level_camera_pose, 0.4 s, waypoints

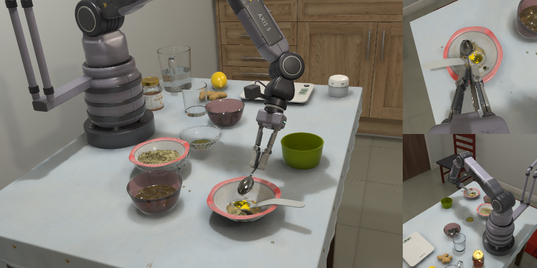R 80 428 751, -36 78 -51, -85 -4 53, 5. Camera 524, -4 43 90, 100 8 0
R520607438464578449415496553005

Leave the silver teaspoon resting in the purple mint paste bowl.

R519607477461555427412500548000
